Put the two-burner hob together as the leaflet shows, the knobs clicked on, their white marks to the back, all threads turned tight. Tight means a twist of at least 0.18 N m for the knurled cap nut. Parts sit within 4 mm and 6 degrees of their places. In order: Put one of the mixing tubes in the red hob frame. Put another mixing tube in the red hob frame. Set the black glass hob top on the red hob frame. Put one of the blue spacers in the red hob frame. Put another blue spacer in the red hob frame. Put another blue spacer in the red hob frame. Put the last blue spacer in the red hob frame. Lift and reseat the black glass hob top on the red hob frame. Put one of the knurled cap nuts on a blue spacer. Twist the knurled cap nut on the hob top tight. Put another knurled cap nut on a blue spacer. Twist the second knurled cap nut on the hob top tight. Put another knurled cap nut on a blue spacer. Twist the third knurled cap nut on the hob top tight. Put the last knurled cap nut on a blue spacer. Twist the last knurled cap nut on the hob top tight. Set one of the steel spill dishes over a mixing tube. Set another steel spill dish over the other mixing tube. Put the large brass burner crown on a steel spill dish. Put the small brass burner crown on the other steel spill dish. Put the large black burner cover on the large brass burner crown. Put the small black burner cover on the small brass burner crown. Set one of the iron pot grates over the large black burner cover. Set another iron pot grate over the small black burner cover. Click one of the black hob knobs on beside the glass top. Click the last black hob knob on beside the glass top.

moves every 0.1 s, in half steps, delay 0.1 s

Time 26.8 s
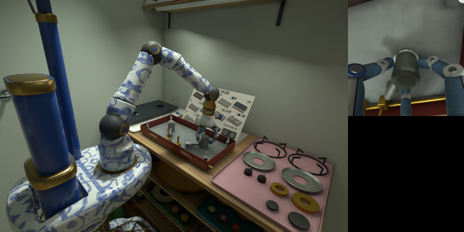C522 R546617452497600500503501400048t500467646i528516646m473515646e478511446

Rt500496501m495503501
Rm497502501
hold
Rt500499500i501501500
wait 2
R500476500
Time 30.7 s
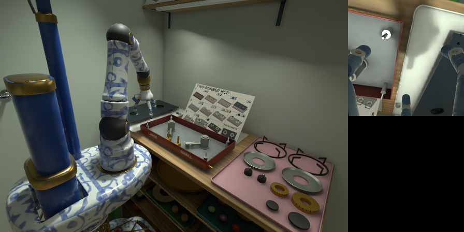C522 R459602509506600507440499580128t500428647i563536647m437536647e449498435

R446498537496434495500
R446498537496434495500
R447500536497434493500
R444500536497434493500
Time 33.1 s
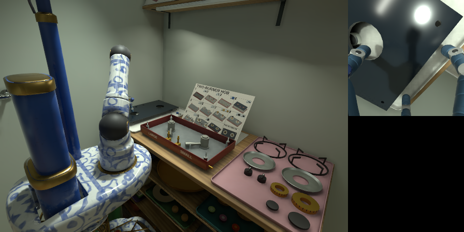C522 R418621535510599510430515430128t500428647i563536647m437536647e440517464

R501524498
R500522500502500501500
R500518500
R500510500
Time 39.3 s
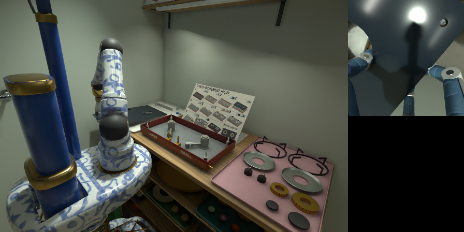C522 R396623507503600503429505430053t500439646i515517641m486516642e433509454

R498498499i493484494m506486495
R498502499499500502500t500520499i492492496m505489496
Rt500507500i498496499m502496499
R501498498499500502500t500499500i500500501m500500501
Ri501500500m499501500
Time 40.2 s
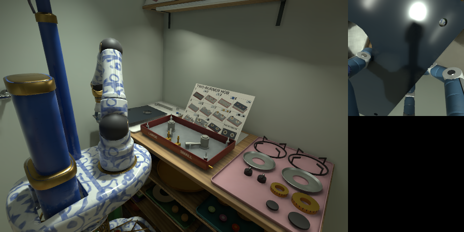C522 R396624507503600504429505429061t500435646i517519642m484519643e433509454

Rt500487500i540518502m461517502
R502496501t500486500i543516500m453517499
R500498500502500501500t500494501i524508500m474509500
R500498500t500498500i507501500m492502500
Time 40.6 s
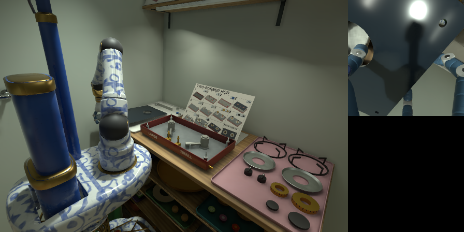C522 R396623507502600504429505429128t500420646i558535646m442535646e434509454

Rt500502500i498498501
Rt500503500
R500498500t500505500
R502498501502500501500t500505500
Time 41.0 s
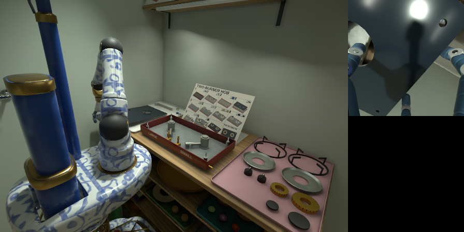C522 R396623507502600505429505429127t500423647i559534646m441535646e434509454

R502498501503500500500t500505500m501499500
R500498500t500505500
R497496498504500498500t500504500
R495494496509502491500t500504500
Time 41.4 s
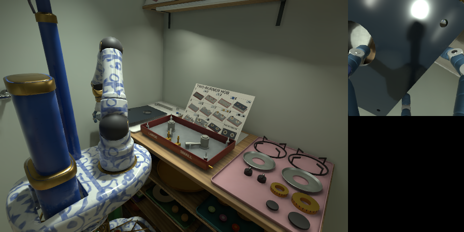C522 R396622508503600507429507430122t500430647i559534646m441534646e433508453

R495492494512502487500
R493490493516500485500
R493488493519500481500t500502500i497498501m504498501
R491488491519502481500t500507500i492495501m508495501
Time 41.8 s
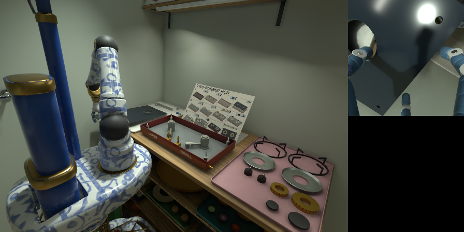C522 R395620506513598517430521431120t500432647i559534646m441534646e427506448

R491490491519502481500t500511500i489494500m511494500e460496473
R491492491520500480500t500510500i490495500m510494500
R490496490520500480500t500507500i490495500m510494500
R490500490520502480500t500504500i490494500m510494500
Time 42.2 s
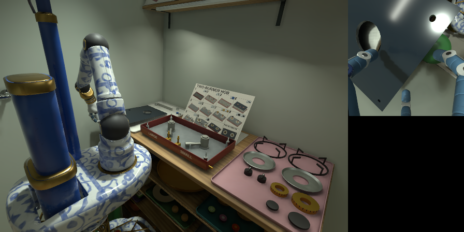C522 R393619505527591530434541436096t500443647i548528647m453527647e419506443

R490500490520500480500t500505500i490494500m510494500
R489500492522500479500t500507500i490494500m510494500
R491500491522502479500t500508500i490494500m510494500
R490500490520502480500t500510500i489494500m510495500
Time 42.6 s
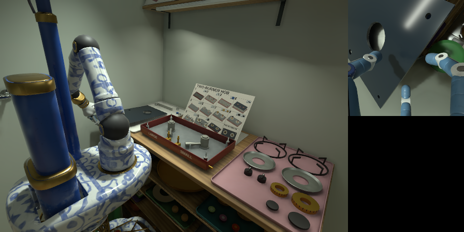C522 R392618503541580544442560445073t500450647i537521647m464520647e409509440

R490500490520500480500t500512500i495497500m505497500
R490502490520500480500t500512500i495497500m504498500
R490502493520500480500t500502500
R492504494522502479500t500506498i489494497m511494497
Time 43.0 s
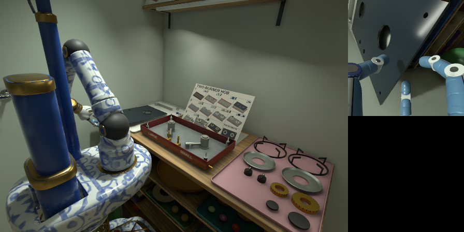C522 R390618502554563556454577457052t500463647i528516647m472516647e400514439

R491504491522502479500t500503500i499500500m501500500
R491504491521500478500t500505499i496498499m504498499
R493504493521500478500t500509498i492495497m508495497e459542505
R494506495521500481500t500502501i503502501m497501501e467546515
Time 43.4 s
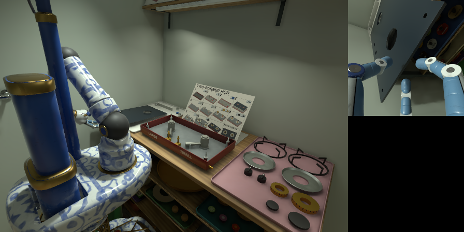C522 R389619500562546563466589469042t500467646i523514646m476514646e390523438

R495508496521502481500t500500501e468548516
R495508494520502480500i508504502e467552518
R495508494521500478500e471552519
R495508496521500481500t500499500e474556518
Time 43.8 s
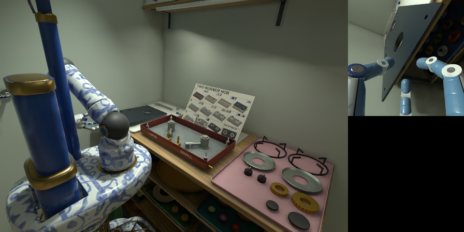C522 R387619499568526568480597484045t500469647i526515647m474515647e383534442

R495508496520500480500m499501500e477554515
R496506495517500483500e479546509
R498504496513500489500
R498502499506500495500
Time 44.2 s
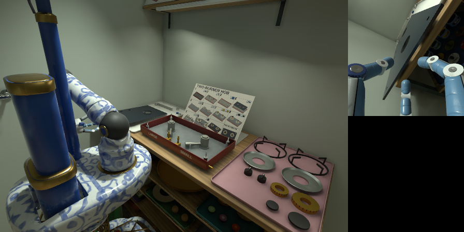C522 R387620498571506571493600498047t500468647i528516647m473516647e378544444

hold
hold
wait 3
R502500501
hold
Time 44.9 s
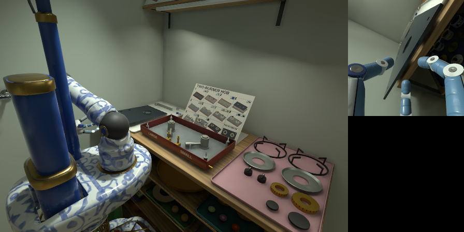C522 R387621498571505571494600499047t500468647i528516647m473516647e378544444

hold
hold
R515506511503500492500
R528512523506500485500t500503500i497499500m503498500
R535512533504500488500i496498499m504498499
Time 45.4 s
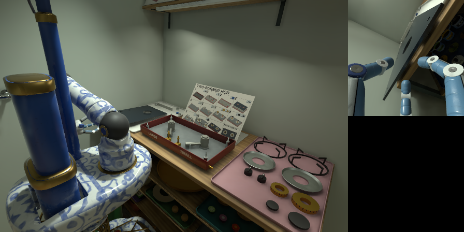C522 R389622500571501571498600501047t500468647i528516647m473516647e377548446

R537508537502500494500t500508498i490494497m510494497
R542506538t500501499i498499499m502499499
R541504539t500499501i502501501m498501501
R539502538
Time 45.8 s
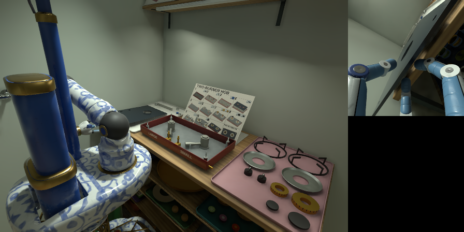C522 R397623509571496570503600502035t500473645i521512645m479512645e380549450

R539502538t500499501
R541502539
R539502535500500500500t500504500i498499500m503498500
R524498522504500495500t500509500i493496500m508496500
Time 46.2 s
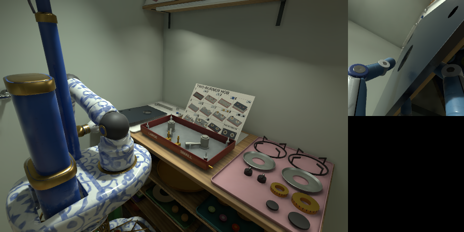C522 R406624517571496570503600502041t500471647i525514647m475514647e383549455

R507496507507500493500t500505500i496498500m503498500
R500494503509500491500t500508497i490494496m510494496
R500494500510500490500t500503500i498499500m502499500
R498494499510500490500t500504500i497498500m504498500
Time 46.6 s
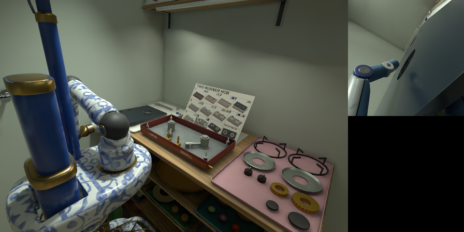C522 R408623519571489570509599508024t500480646i517510645m483510645e382553455

R498494499509500491500
R501494498510500490500t500501500m501499500
R503492500511500488500t500509496i489494495m511493494
R500492500516500485500t500501500i499500500m501499500e481538489
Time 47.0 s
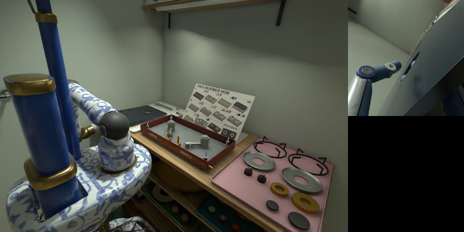C522 R408621519569478568516598515020t500483646i516509646m485509646e380558455

R500490500522500479500t500502499i497499499m503498499e470554476
R500486500524498478500t500505498i493496497m507496497e470560473
R500484500522498476500t500498501i502500502m495500502e474560474
R498486499519500481500t500496502i505500503m492500503
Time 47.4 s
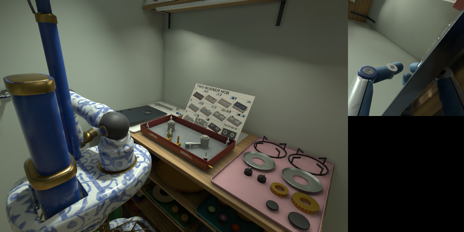C522 R408619519564457564531590530007t500489644i509508644m493508643e374570450

R498490499514500488500t500494503i508500504m490500504
R502492501507500493500t500496502i507499503m489496504
R502494501i508497502m488494503
Ri509495502
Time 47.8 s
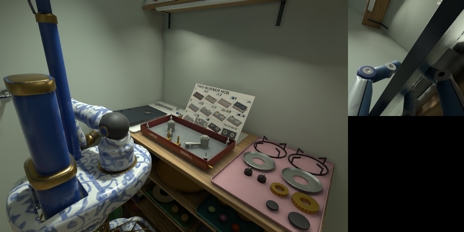C522 R408617519561448560537585536020t500481647i509515646m491515646e374574449

Rt500501500i510494502m488492502
Ri506490501m494490501
Rt500502499i501490501m499491501
Rm500491500
Ri499490500m502490500
Ri497489499m503490499
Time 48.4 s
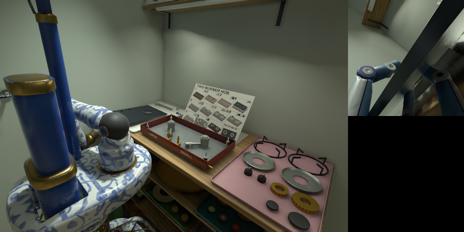C522 R408617519561448560537586536018t500482647i509514648m491514648e374574449

Ri496489499
Ri495489498m505489498
Ri494488498
Rm506489498
Rt500506498i490486493m509487494
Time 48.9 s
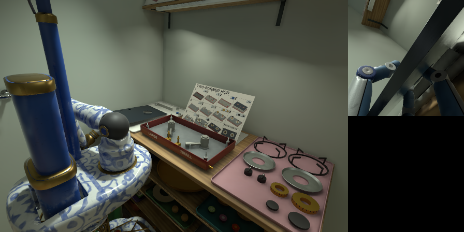C522 R408617519561449560537586536019t500482647i510514650m490514649e374574449

Rt500516493i478479483m521480484
Rt500523487i469473472m530475473
R501492498t500521487i470474472m530475472
R501482498509500491500t500512492m528476474
